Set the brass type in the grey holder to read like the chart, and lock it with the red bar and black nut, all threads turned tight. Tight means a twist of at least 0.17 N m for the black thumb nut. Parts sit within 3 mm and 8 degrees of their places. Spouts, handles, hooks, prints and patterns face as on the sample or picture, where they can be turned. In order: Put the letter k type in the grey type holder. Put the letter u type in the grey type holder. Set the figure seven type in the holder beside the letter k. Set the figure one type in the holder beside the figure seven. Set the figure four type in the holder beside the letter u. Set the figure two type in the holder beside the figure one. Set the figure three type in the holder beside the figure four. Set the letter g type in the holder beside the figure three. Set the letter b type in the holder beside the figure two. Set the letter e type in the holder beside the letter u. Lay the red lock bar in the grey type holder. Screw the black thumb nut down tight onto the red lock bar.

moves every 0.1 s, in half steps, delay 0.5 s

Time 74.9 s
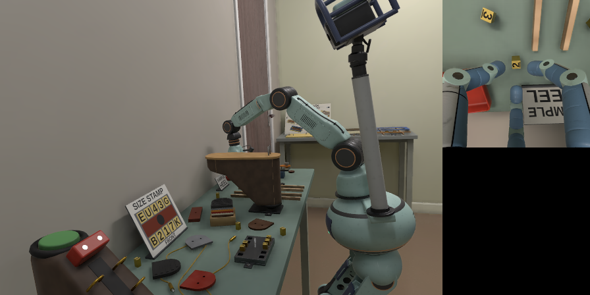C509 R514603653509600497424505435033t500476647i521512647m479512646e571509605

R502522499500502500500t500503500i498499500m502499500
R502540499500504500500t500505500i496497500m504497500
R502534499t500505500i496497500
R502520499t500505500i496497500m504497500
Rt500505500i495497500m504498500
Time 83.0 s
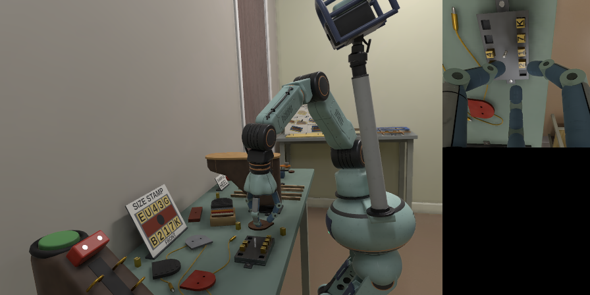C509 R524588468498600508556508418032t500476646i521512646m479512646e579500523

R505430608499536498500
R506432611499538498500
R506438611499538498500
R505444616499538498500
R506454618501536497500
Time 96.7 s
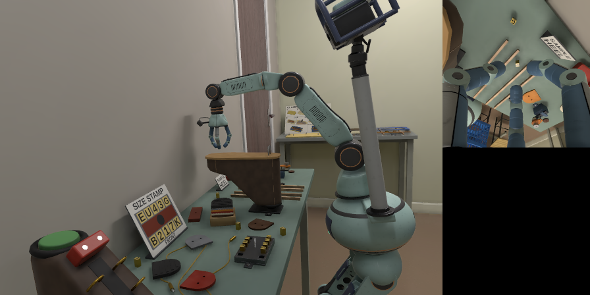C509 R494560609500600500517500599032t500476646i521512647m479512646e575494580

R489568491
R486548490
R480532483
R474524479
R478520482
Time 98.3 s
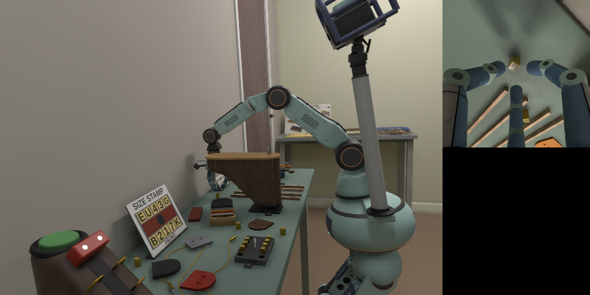C509 R486606604500600500525500597032t500476646i521512647m479512646e561507582

Rt500505500i495497500m504498500
R501498502t500501499i498499499m502499499
R503488503t500504497i494496496m506497496
R508476506t500507496i489494493m511494494
R516472512500498500500t500509495i487493492m512493493
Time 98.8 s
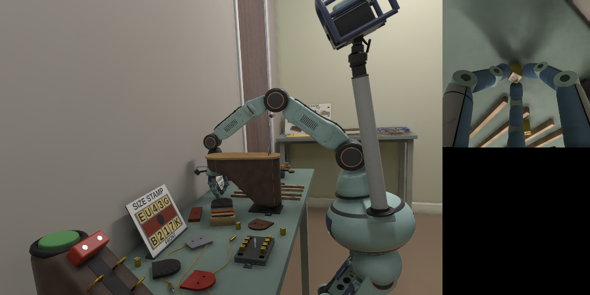C509 R486613604500600500524499597017t500484646i514509647m485509647e559509583

R523470520500494500500t500509496
R525456526500484500500i489494494
R525440526500474500500m512494494
R533426523500466500500
R542418520500462500500
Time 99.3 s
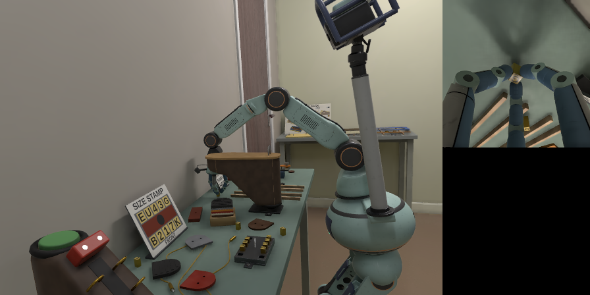C509 R487610605500600501524500597013t500486646i512507646m487507646e560508583

R552420513499462498500
R559428502499462498500
R567436487499464498500
R574446475499468498500
R576460461499470498500
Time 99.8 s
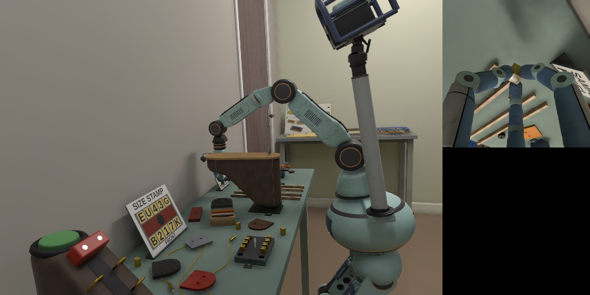C509 R494596611499600501506499600012t500487646i512507646m487507646e569500583

R577470453500472500500
R581472449500472500500
R581472449499474498500
R579474450499474498500
R579474450499474498500
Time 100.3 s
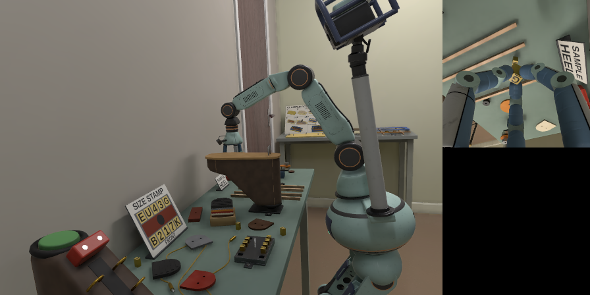C509 R511578610499600500472499596012t500487646i512507646m487507646e587487578

R579476450499474498500
R578476448499472498500
R578476448499472498500
R578476448499472498500
R578476448499472498500
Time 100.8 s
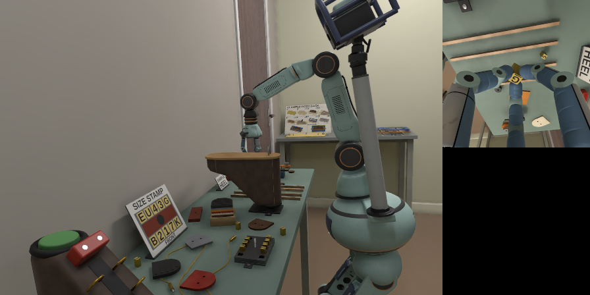C509 R533570597498600501448499585012t500487646i512507646m487507646e610478568

R577478446499472498500
R569488439497470499500
R557498428497468497500
R534510416499468498500
R514518410499468498500
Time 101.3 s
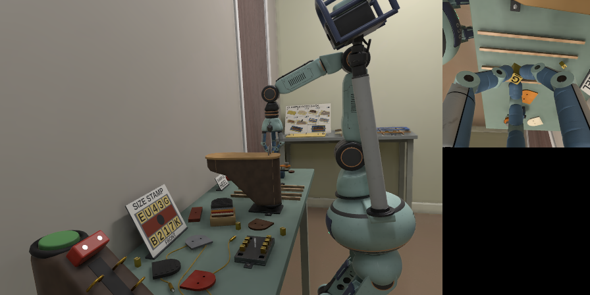C509 R554564583498600501427498569012t500487646i512507646m487507646e635476560

R496520407497468499500
R486522404497468499500
R482524403497470499500
R480524402497468499500i488495494
R472524406498468501500
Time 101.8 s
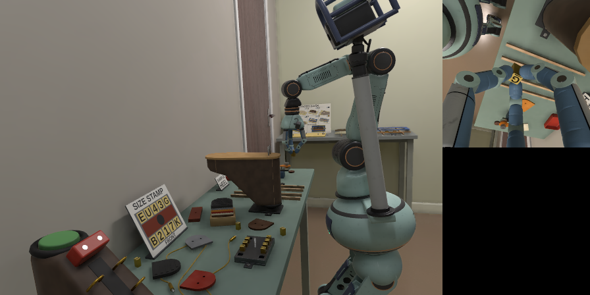C509 R571562565499600501411498545012t500487646i512507646m487507646e656480566

R464526411498468501500
R450532421497466499500
R437536432497462499500
R431540442498460501500m513495493
R430544444498458501500
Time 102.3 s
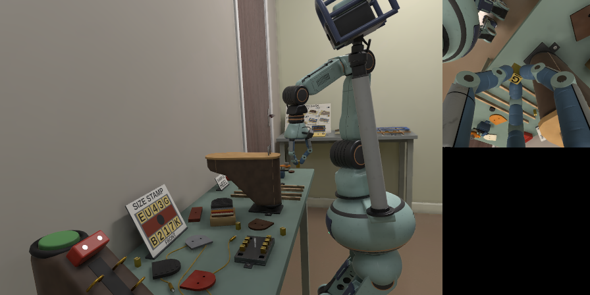C509 R569568539500600501401500516012t500487646i512507646m487507646e641478579

R428548445498456501500
R429548447498458501500
R429548449498458501500
R429548449498456501500
R429548447499454503500
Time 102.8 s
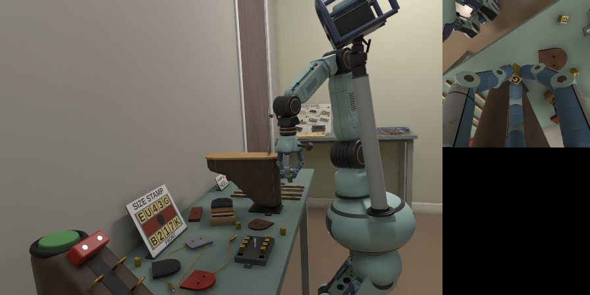C509 R555576520500600501402500482012t500487646i512507646m487507646e617477567

R430548444499452503500
R436548443498452501500
R439548440498450501500
R443544438498450501500
R450540442498456501500
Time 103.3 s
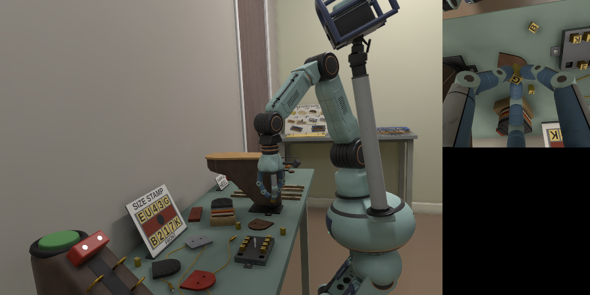C509 R537589506501600500417501444012t500487646i512507646m487508646e595483552

R468536460499470503500
R483528478499484503500
R493514492
R497504499500498500500
hold
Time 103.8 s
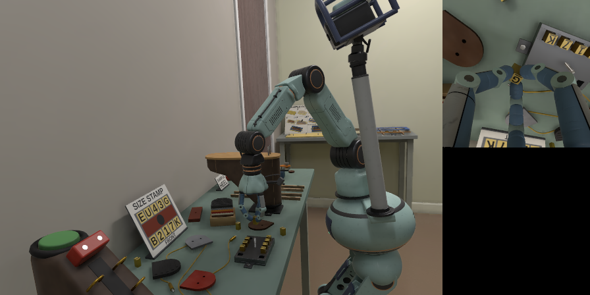C509 R520601490501600500451500413012t500487646i512507646m487508646e577495537

hold
R500500500499500503500
R503502501497498503500
R503504503495494504500
R503504503
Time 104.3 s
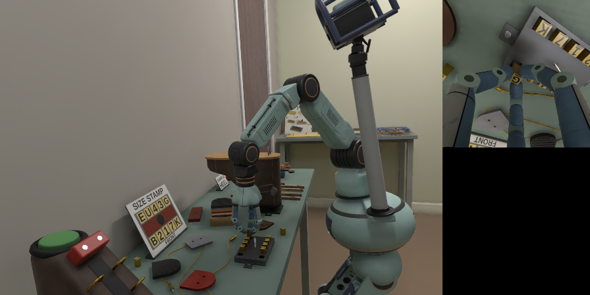C509 R515607484500600499465500406012t500487646i512507646m487508646e572501532

R501504502
R500506500
R500506500
R500508500
R500510500
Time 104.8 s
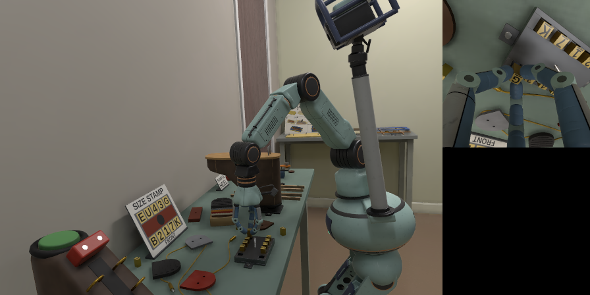C509 R515607485499600497467497406012t500487646i512507646m487508646e573500533

R500510500
R500510500
hold
hold
hold
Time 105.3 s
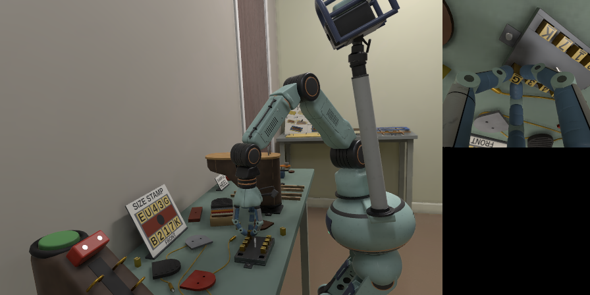C509 R515609485498600497468497405012t500487646i512507646m487508646e573500533

Rt500504498i494497497m507497497
Rt500501500i499500500m501500500
R500498500t500498500i502501500m498501500
R500496500t500496500i503502500m497502500
R500486500t500490500i508504500m493504500
R502474499500502500500m493504500
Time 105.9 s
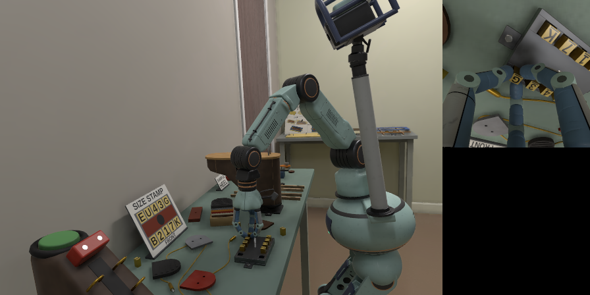C509 R515611485498600497468497405012t500487646i512507646m487508646e572501532

R511460503500516500500m496502500
R526450509500534500500
R545458515499556498500
R557472520501574497500
R564486522501582497500
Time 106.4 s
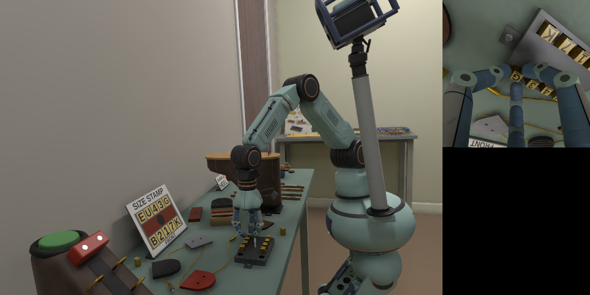C509 R515610485498600497468497405021t500482646i516510647m483510646e572500533

R568494523501584497500
R566502523501584497500
R563510520501580497500
R554526519501568497500
R540536515499548498500
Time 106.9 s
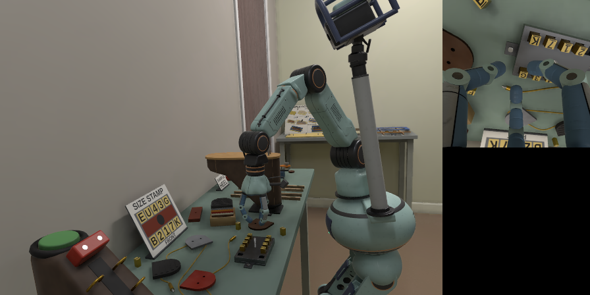C509 R524599488498600498433497426032t500476646i521512647m479512646e581492538

R523536507499524498500
R507526502
R500516500
R500506500500500500500
hold
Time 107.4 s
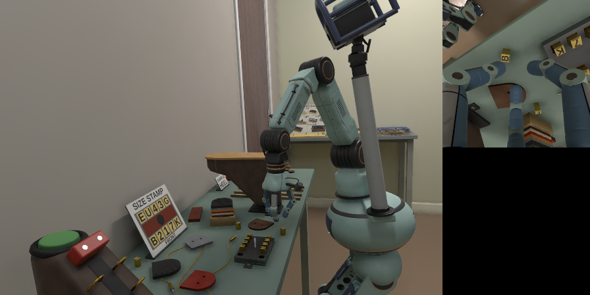C509 R541601494499600500401499490032t500476646i521512647m479512646e590486543

hold
R500516500t500504501i495497500m504498500
R502532499500498500500
R500530500t500505500i495497500m504498500
R500514500t500506500i495497500m504498500
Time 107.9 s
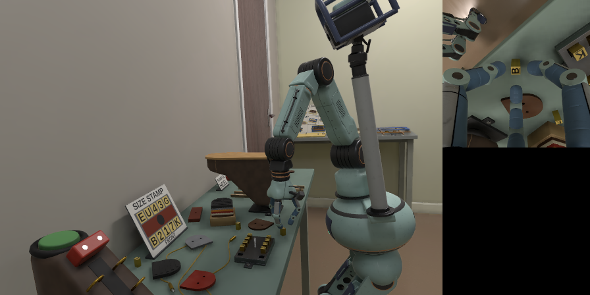C509 R544608495499600499400499501032t500476646i521512647m479512646e589487542

R500506500t500506500i495497500m504498500
Rt500505500i495497500m504498500
Rt500506500i495497500m504497500
R500496500t500503499i496498498m503498499
R500484500t500506497i492495495m507496496
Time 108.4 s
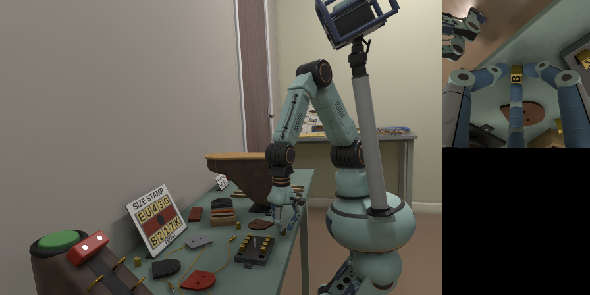C509 R544613495499600500400499500022t500481647i516509647m483510647e587489540

R499468496500496500500t500509494i487492491m512493492
R491452486500474500500t500510494m513493492
R483446472500446500500i488493493m512493493
R475462460500424500500m512494494
R469482449502410499500
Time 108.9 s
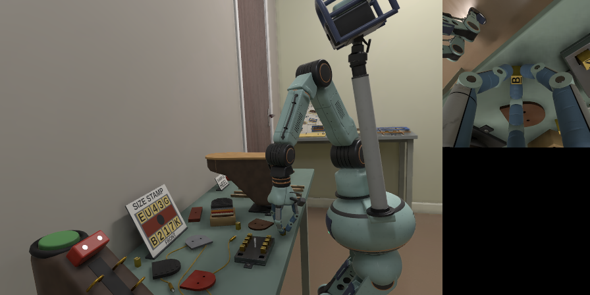C509 R544612495499600500400499500014t500486648i512507648m485508647e586489540

R466494446502404499500
R466498444499402498500
R466498446497402499500
R468500445498402501500
R468500445500402500500
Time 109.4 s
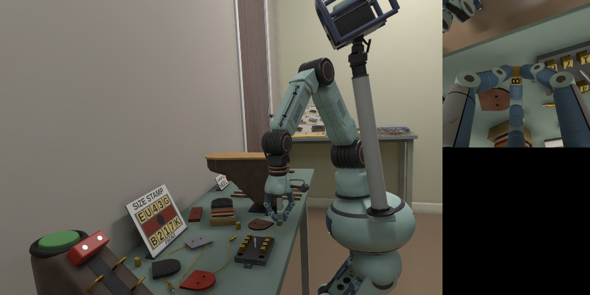C509 R540601488499600499410499457012t500487646i512507646m486508646e589487540

R466500446500402500500
R466502446498404501500
R468506445498408501500
R469516447500424500500
R470524451500446500500
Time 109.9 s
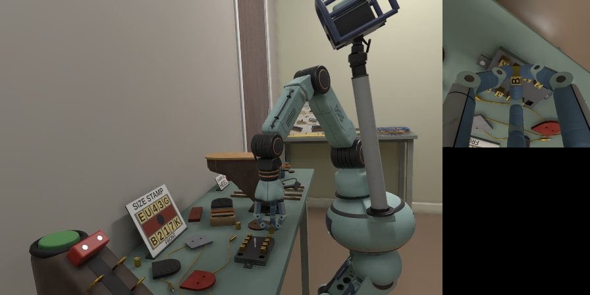C509 R531601473500600499480499402012t500487646i512507646m486508646e582495531

R482528468498470501500
R492526488
R499516498
hold
R500500500
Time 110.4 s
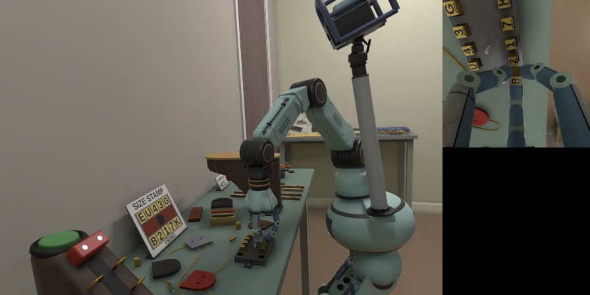C509 R523603458501600500556500417012t500487646i512507646m486508646e575505519

hold
R501500502
R504502505498496501500
R504502507498494501500
R502504506
R501506502
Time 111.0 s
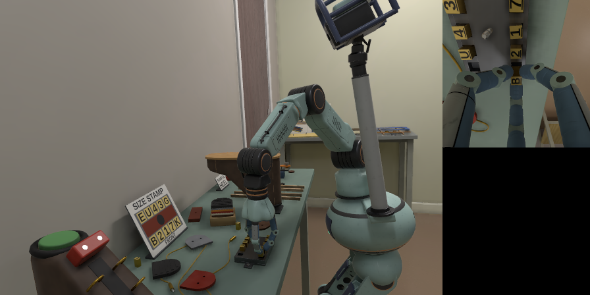C509 R521607455501600499563499422012t500487646i512507646m486508646e572510516

R500506500
R500504500
R500506500
R500510500
R500514500
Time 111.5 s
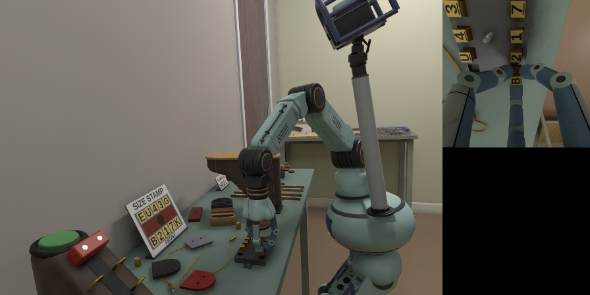C509 R521608456500600499565499424012t500487646i512507646m486508646e573509517

R500512500
R501506502t500507497i490494495m510494495
Rt500506498i492495496m508495496
Rt500506497i491495495m509495495
Rt500508496i490494494m511495494
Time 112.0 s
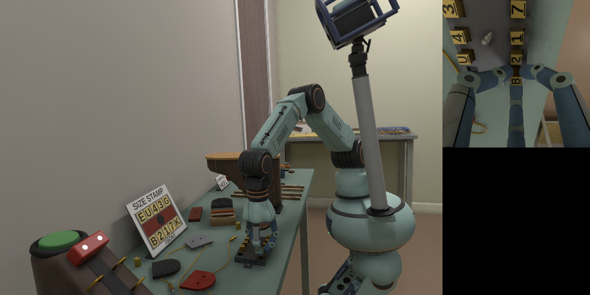C509 R521609456500600498565499424012t500487646i512507646m486508646e572510516

Rt500506497i492495496m509496496
Rt500502499i497498499m503498499
Rt500499500i501500500m499500500
R500498500t500496500i503501500m497501500
R500494500t500495500i504502500m496502500
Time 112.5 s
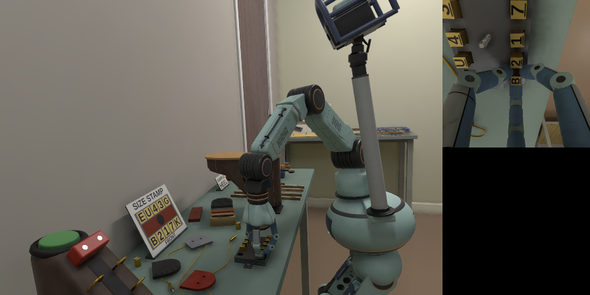C509 R521611456500600498565499424013t500487646i511507647m486508646e572511516

R500482500t500490500i509505500m492505500
R501468502500504500500t500493500i507504500m495504500
R495446512501528496500m498502500
R491430526503554491500
R487434538507576487500
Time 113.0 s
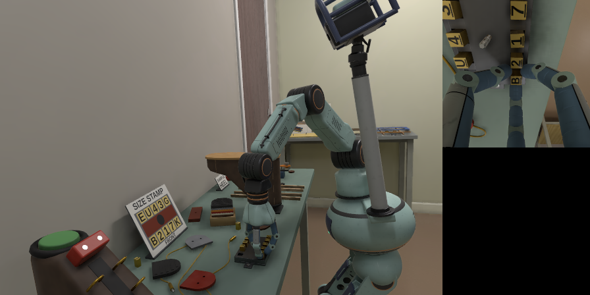C509 R521611456500600499565499424018t500484647i514508647m483509646e572511516

R485446545510590486500
R483454547514596485500
R482458550517596486500
R481460552519594488500
R481460554521594487500
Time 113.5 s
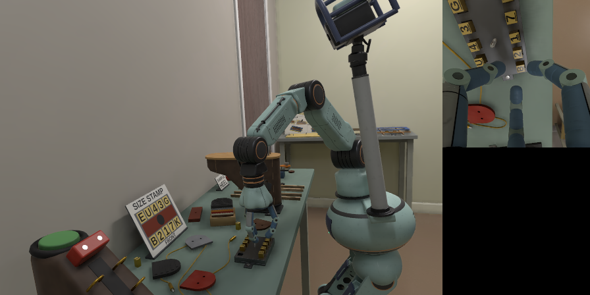C509 R520598460505600499541497409033t500476647i521512647m478512646e573507519

R482462556526596488500
R481464554528592489500
R483464553527580492500
R486468555523564493500
R490476547515540495500
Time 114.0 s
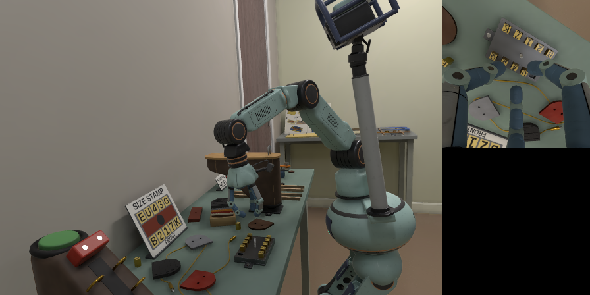C509 R516585474519598503455511411033t500476647i521512647m479512646e570506525

R494490533508516498500
R497496518
hold
R500500500500500500500
hold
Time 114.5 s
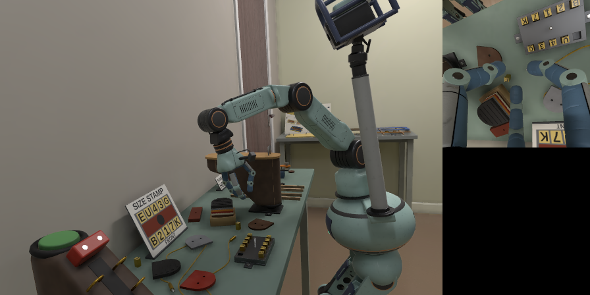C509 R512576489531595506410531468033t500476647i521512647m479512646e565507531

hold
B501503500
B502507500
B502512500
R499502496 B503517500
B505522500
B506526501
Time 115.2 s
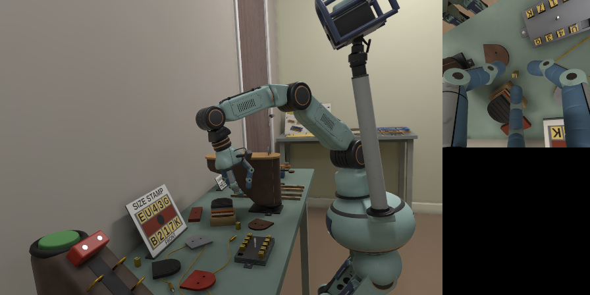C509 R511575492532595507409532473033t500476647i521512647m479512646e565507533

B506529501
B506532500
B507535500
B508536501
B508536501
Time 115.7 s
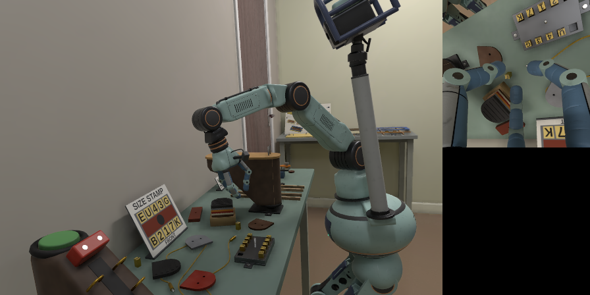C509 R508575486532595507409532472033t500476647i521512647m479512646e561507526

B508536500
B507536500
B507534501
B507533501
B506530500
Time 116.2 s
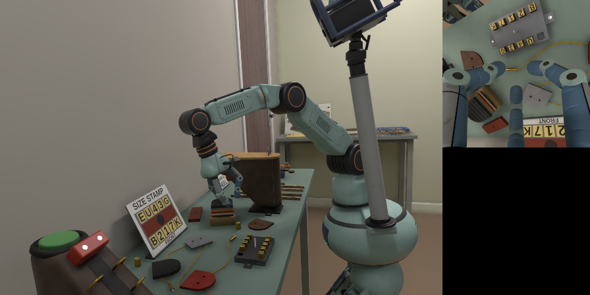C509 R500575469532595507410532472033t500476647i521512647m479512646e553507510

B506527500
B505523500
B504518500
B503514500
B502508501
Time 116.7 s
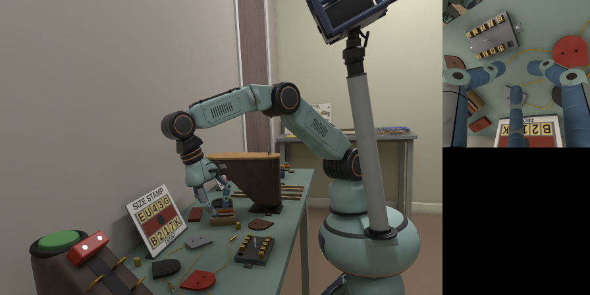C509 R491575451532595507410532472033t500476647i521512647m479512646e544507492

B500503500
hold
hold
hold
hold
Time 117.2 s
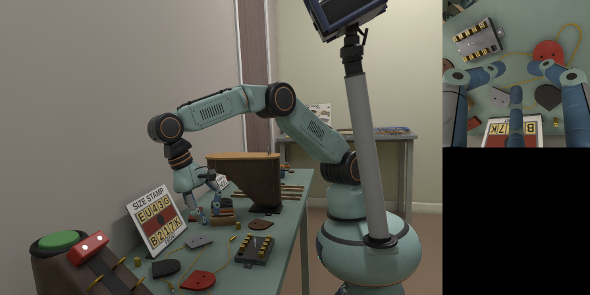C509 R485575440532595507410532472033t500476647i521512647m479512646e539507482

R487506504
R470512511501498502500
R441524520500496508500
R418534527501492516500
R404542534503488522500
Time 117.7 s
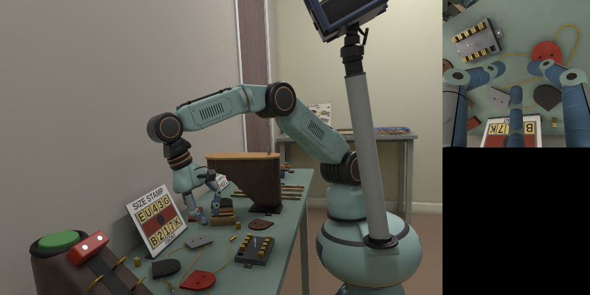C509 R485575440532595507410532472033t500476647i521512647m479512646e539507481

R396546536502486527500
R394548537503486529500
R392548538504486528500
R394552537504486528500
R400558535504486528500
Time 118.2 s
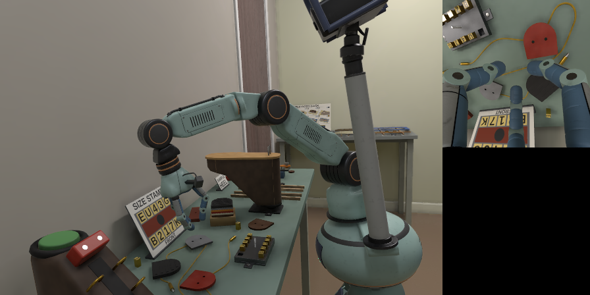C509 R473580444526596508409527469033t500476647i521512647m479512646e533513480

R417560530504490520500
R438558523504494513500
R463550516502496508500
R486532509
R497516503
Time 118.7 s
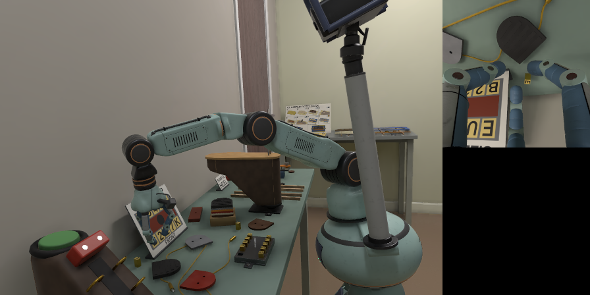C509 R444593454501599513409506458033t500476647i521512647m479512646e523528481

hold
hold
hold
R499518503500508500500
R497534505500516500500
